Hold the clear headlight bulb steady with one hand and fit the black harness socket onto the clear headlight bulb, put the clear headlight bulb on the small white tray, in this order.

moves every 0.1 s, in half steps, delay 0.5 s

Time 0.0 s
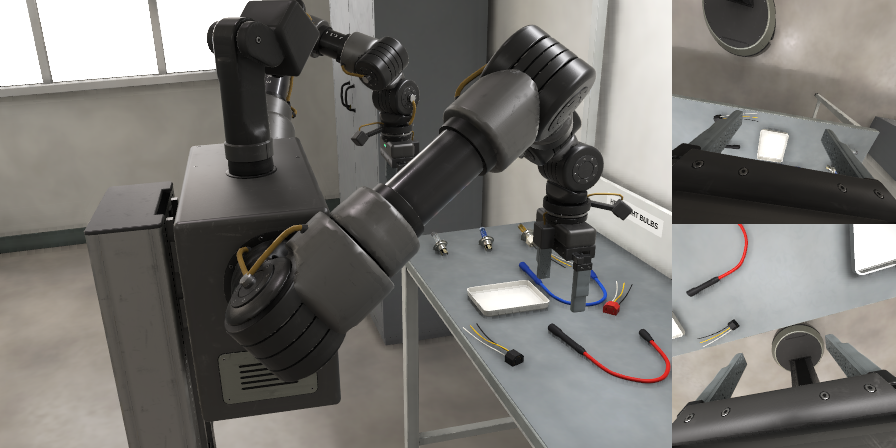C521 R582626491500600500514500401110e552531438 L526615585500600500486500599110e470525607

hold
B500500502
B500500508
B500500517
B500500525
L496500502 B500500533
L496500502 B500500540
B500500547
R498500501 B500500553
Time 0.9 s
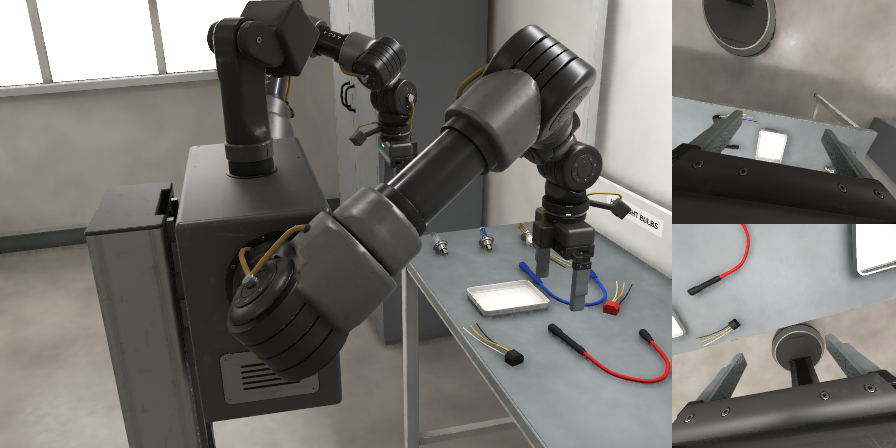C521 R582627492500600500516500401110e552531439 L524615586500600500484500599110e469525607

B500500560
L498500501 B500500565
R498498501 B500500571
B500500575
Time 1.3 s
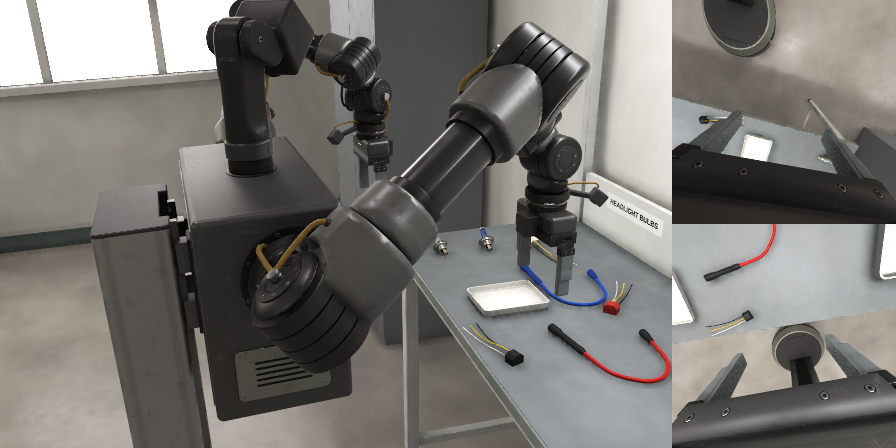C521 R578627506500600500526500404110e554531448 L510615593500600500474500596110e455525608

L497498499 B500500578
B500500580
B500500581
L499500498 B500500582
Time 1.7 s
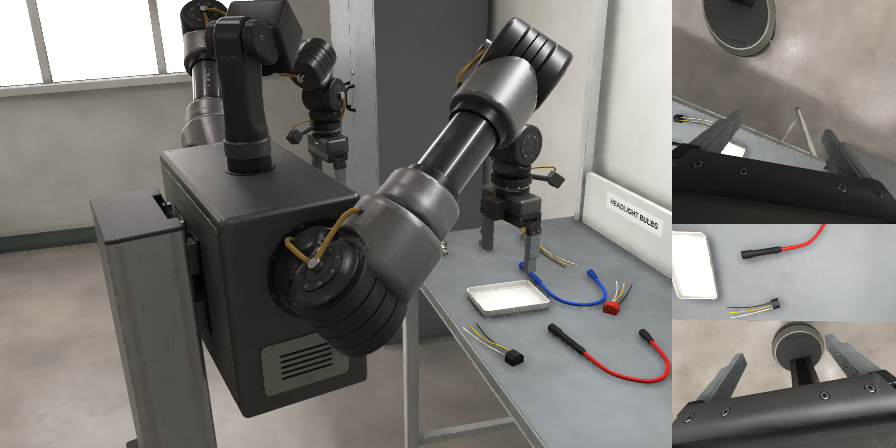C521 R568627529500600500544500410110e555531466 L485615601500600500456500590110e430525606

B500500583
B500500582
B500500580
B500500577
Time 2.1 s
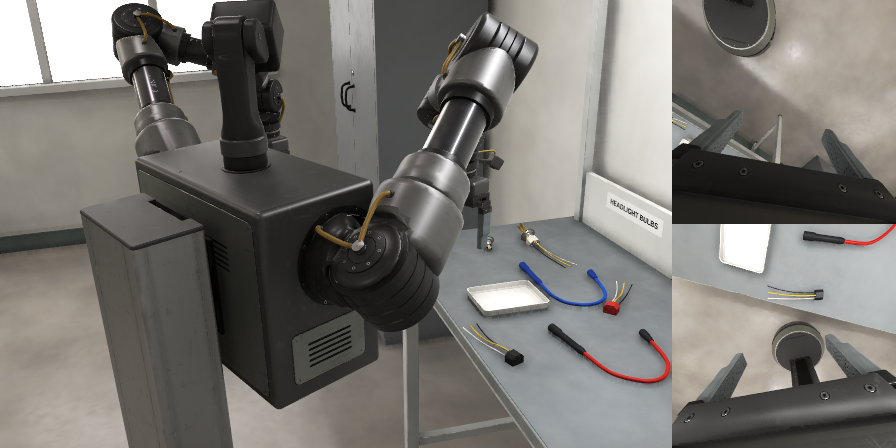C521 R552626552500600500562500421110e552531490 L456615605500600500438500579110e397525596

B500500575
B500500570
B500500565
B500500559
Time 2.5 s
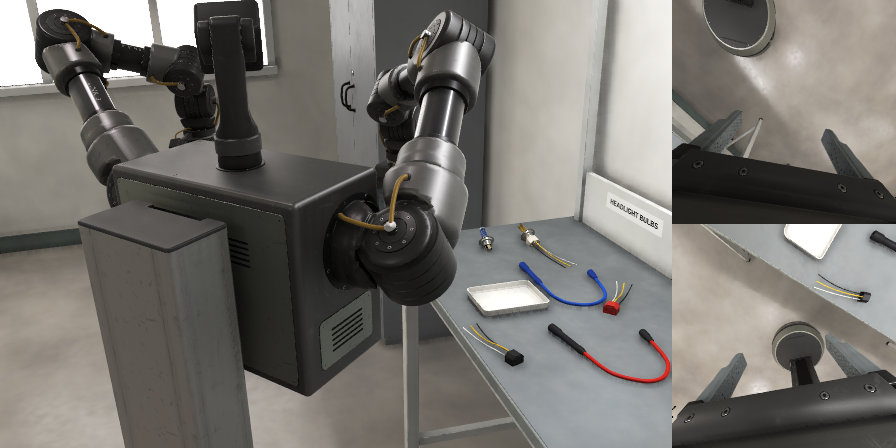C521 R524626576500600500581500441110e542531514 L417615600500600500419500559110e366525578

B500500554
B500500547
L503498501 B500500540
B500500533
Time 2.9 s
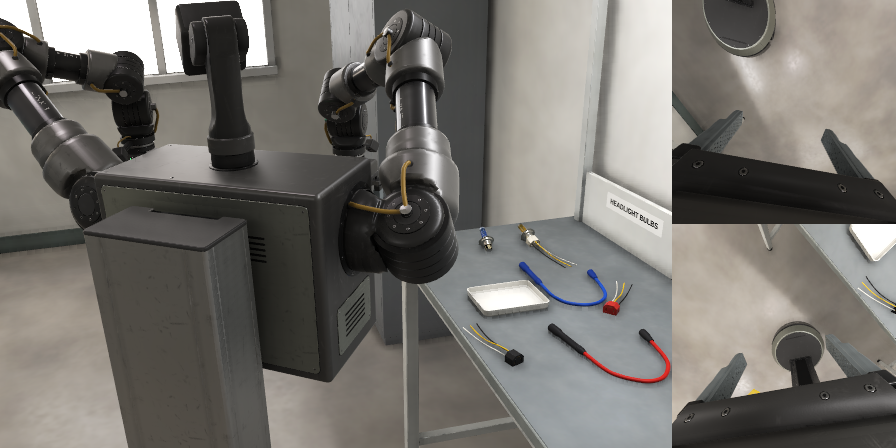C521 R498626589500600500592500461110e529531533 L387615589500600500408500539110e342525556

B500500525
R504500500 L503500501 B500500516
L505500502 B500500508
B503500502
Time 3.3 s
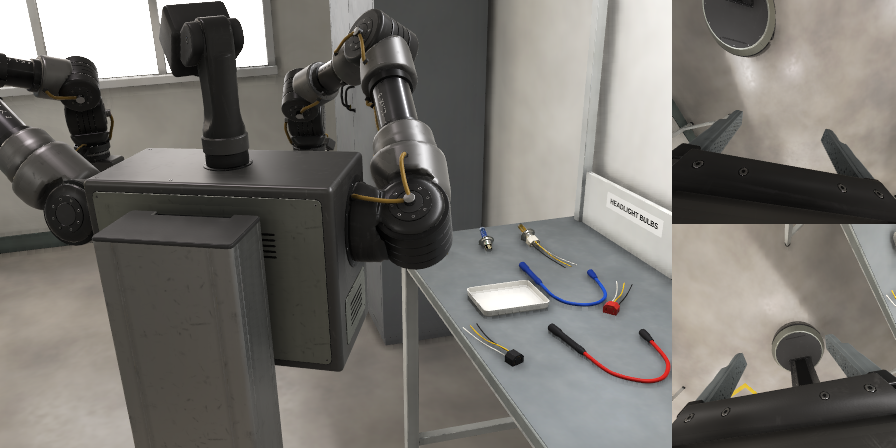C521 R480626594500600500597500474110e516531544 L370615578500600500403500526110e329525536

B510500500
B520500499
B531500499
L500504509 B540500499
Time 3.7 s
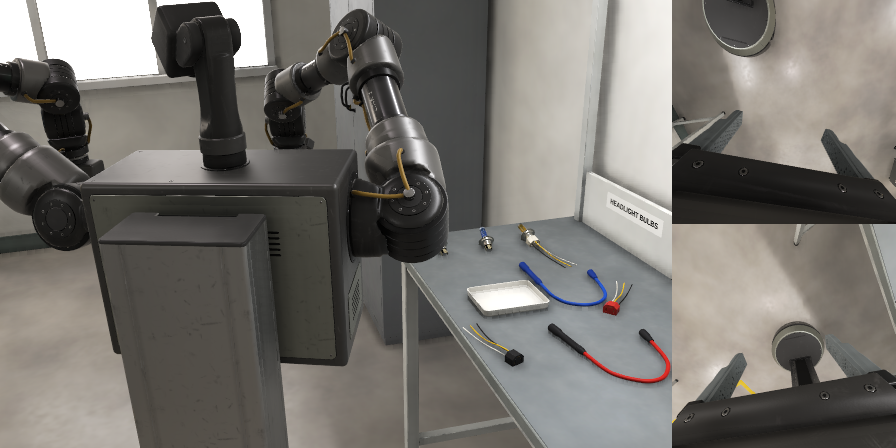C521 R469626595500600500598500482110e510531549 L361615571500600500402500518110e324525526

B548500500
B555500500
B560500500
B564500500
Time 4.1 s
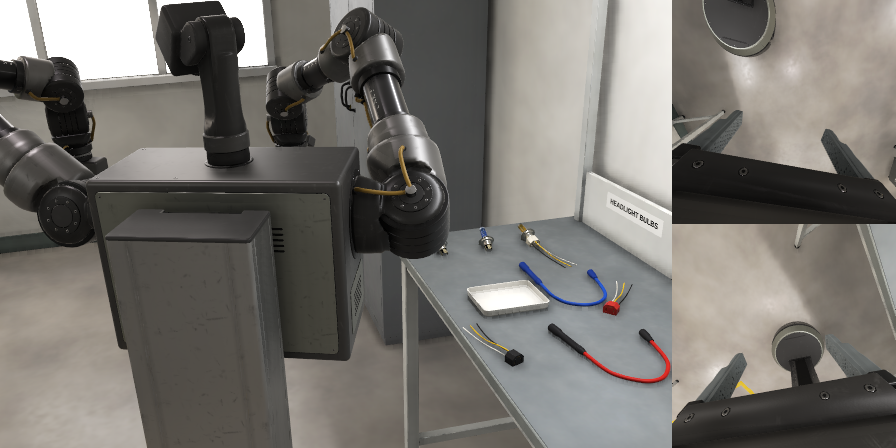C521 R470626599500600500598500482110e510531554 L363615574500600501402500518110e325525530

B567500500
B566500500
B567500499
B564500500
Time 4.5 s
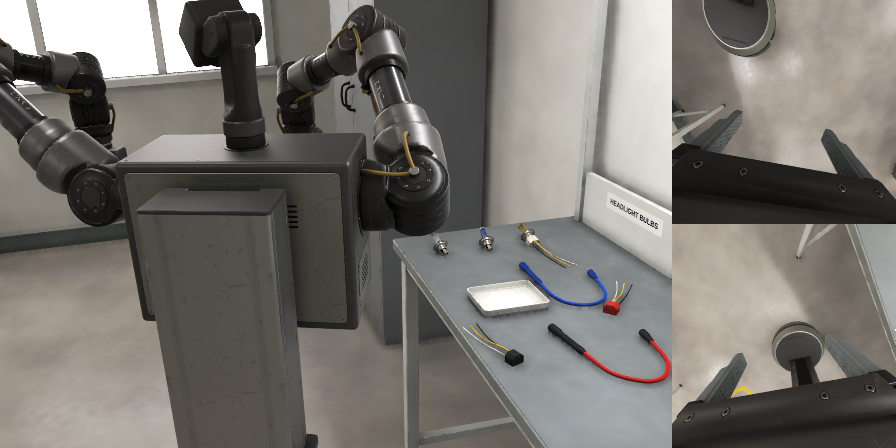C521 R474626620500600500598500482110e514531574 L366615596500600500402500518110e328525550

B561500500
B555500500
B547500500
R500498496 B538500500
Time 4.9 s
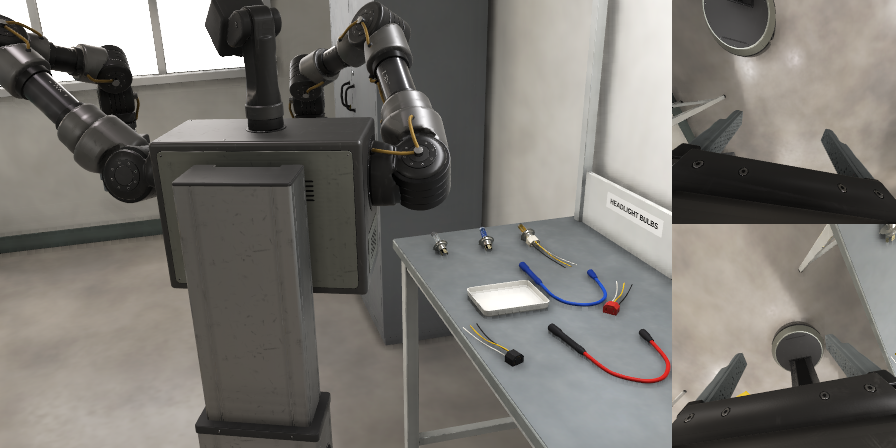C521 R480627652500600500598500482110e519531602 L372615628500600500402500518110e333525578

B530500500
B520500500
B510500500
B502500497
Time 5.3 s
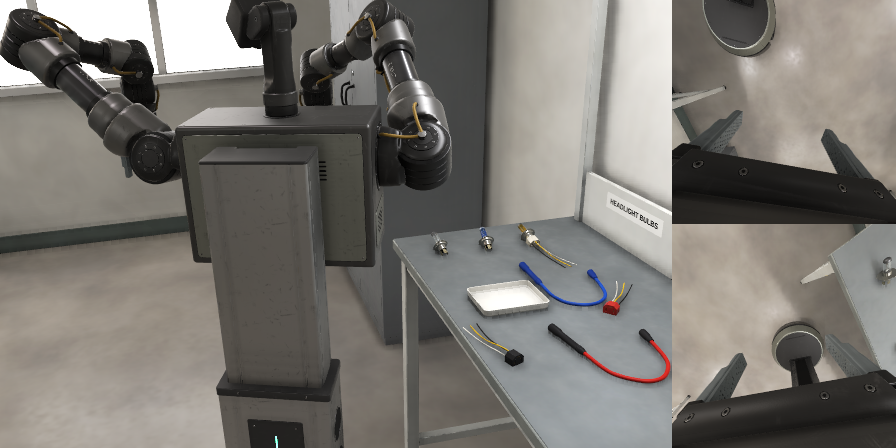C521 R484627674500600500598500482110e524531628 L376616651500600500402500518110e338525605

B500500491
B500500483
B500500475
R505502504 B500500467
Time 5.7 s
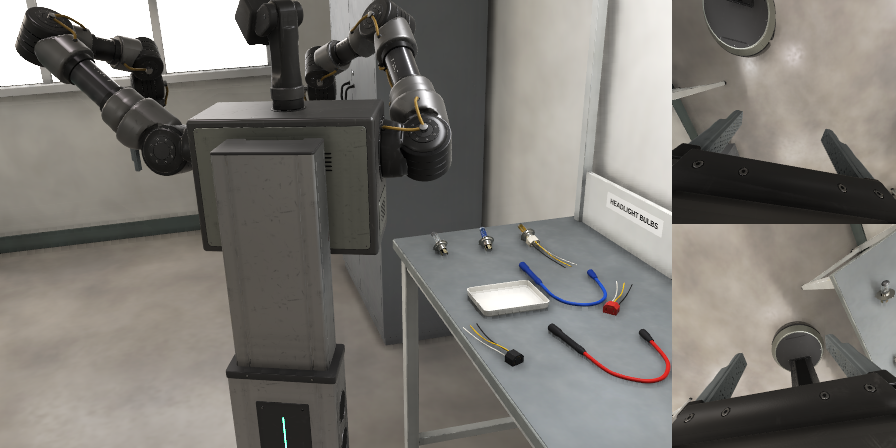C521 R486627688500600500598500482110e527531641 L379616664500600500402500518110e341525618

R505502502 L505500504 B501500460
B502500453
B501500447
B501500442
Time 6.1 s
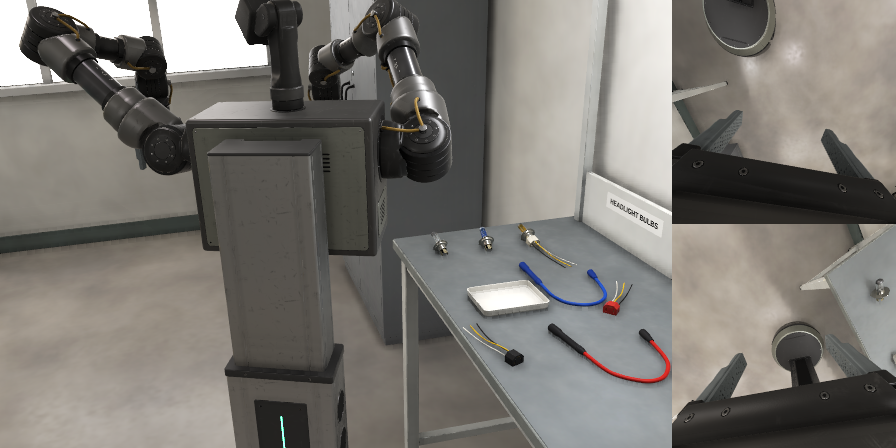C521 R491626687500600500598500479110e529531641 L382615667500600500402500521110e342525622

B502500437
R502500499 B502500431
L503500501 B502500426
B502500423
